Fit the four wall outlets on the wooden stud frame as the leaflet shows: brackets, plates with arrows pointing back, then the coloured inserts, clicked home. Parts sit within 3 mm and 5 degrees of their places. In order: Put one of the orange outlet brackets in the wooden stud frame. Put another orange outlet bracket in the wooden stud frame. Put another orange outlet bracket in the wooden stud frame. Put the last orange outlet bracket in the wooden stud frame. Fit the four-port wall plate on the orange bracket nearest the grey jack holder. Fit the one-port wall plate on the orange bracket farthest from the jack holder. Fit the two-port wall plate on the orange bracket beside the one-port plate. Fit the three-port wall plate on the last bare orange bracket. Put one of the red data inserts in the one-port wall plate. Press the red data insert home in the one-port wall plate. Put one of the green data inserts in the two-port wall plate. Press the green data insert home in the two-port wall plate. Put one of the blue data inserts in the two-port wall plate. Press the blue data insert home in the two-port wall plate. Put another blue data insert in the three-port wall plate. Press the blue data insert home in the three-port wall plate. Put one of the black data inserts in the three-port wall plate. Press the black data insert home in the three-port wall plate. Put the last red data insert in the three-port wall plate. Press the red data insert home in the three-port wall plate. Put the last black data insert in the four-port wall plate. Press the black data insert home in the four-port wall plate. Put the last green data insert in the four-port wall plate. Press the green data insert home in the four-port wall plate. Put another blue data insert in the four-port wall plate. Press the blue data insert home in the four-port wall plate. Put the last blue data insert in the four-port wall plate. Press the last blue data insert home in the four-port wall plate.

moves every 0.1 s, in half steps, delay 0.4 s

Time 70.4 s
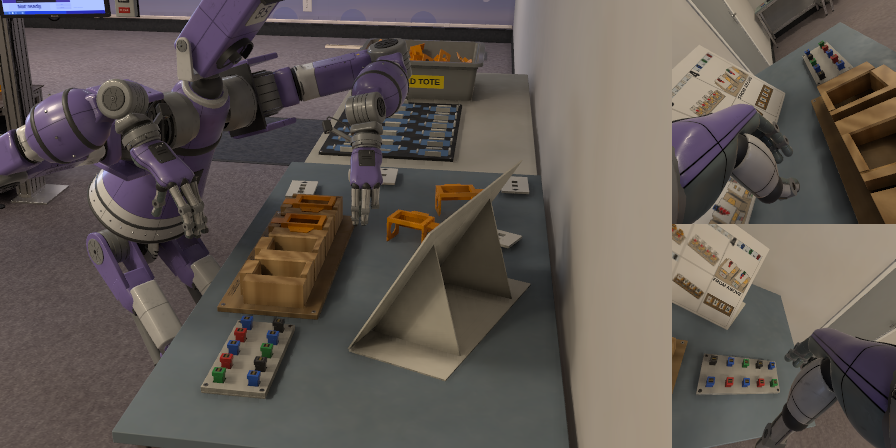C523 R432647608500600500576500435096t515488623i521606624m504606625r487607622e346632634 L512676684498600502502498600028t515474624i524431625m506432625r490460566e532618778

L524494554502574501500
L525494553502574501500e501510488
L525496553502576501500e504502482
L525496555502576501500
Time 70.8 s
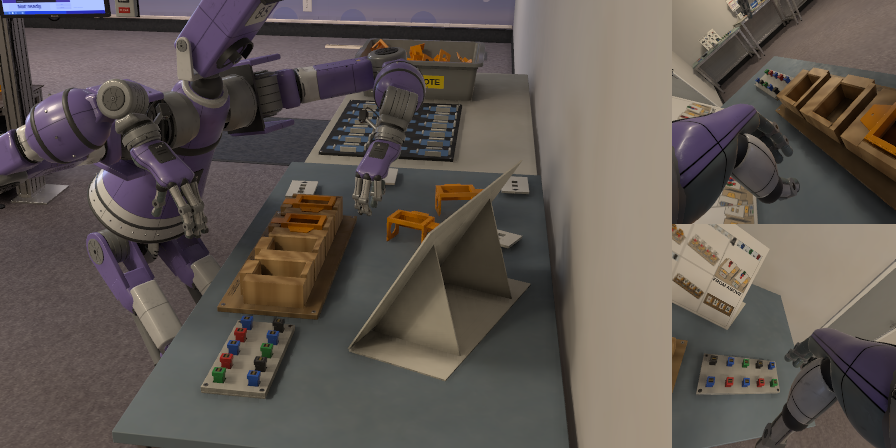C523 R432647608500600500576500435096t515488623i521606624m504606625r487607622e346631634 L518675695500600502552499586028t515474624i524431625m506432625r490460566e531624786

L525496555502576501500
L524496554502574501500
L525494553503574500500e504496475
L525494553501574498500e503492480
